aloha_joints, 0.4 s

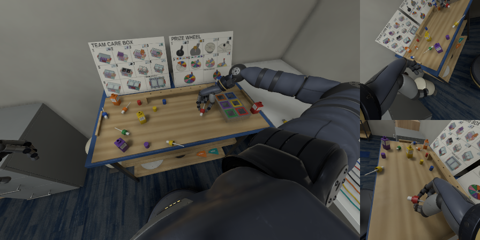R joints -33 86 22 106 119 -56 -28, 408 -369 70, -23 29 -93, 81 58 -2, 10, tips 15 29 124, 15 63 125, 6 45 63, -10 43 56, -22 41 51. L joints 64 81 -49 121 104 -69 -16, 430 280 194, 1 0 -100, -58 82 0, 50, tips 15 -14 124, 24 -79 125, 6 -80 125, -10 -40 66, -21 -39 60. Torso joints 627. Base. Head -32 53. Camera 113 -40 531, 51 -32 -79, -54 -84 0
[1.109, 1.409, -0.858, 2.113, 1.810, -1.199, -0.278, 0.52, 0.015, -0.014, 0.124, 0.024, -0.079, 0.125, 0.006, -0.080, 0.125, -0.010, -0.040, 0.066, -0.021, -0.039, 0.060, -0.584, 1.495, 0.387, 1.850, 2.085, -0.972, -0.481, 0.11, 0.015, 0.029, 0.124, 0.015, 0.063, 0.125, 0.006, 0.045, 0.063, -0.010, 0.043, 0.056, -0.022, 0.041, 0.051, 0.627, 0.000, 0.000, 0.000, -0.565, 0.918]

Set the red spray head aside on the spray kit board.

[1.109, 1.409, -0.858, 2.114, 1.810, -1.200, -0.277, 0.52, 0.015, -0.015, 0.124, 0.024, -0.079, 0.125, 0.006, -0.080, 0.125, -0.010, -0.040, 0.066, -0.021, -0.039, 0.060, -0.699, 1.684, 0.260, 1.766, 2.477, -0.816, -0.754, 0.00, 0.017, 0.043, 0.120, 0.017, 0.050, 0.121, 0.006, 0.045, 0.063, -0.010, 0.043, 0.055, -0.021, 0.041, 0.051, 0.627, 0.000, 0.000, 0.000, -0.565, 0.918]
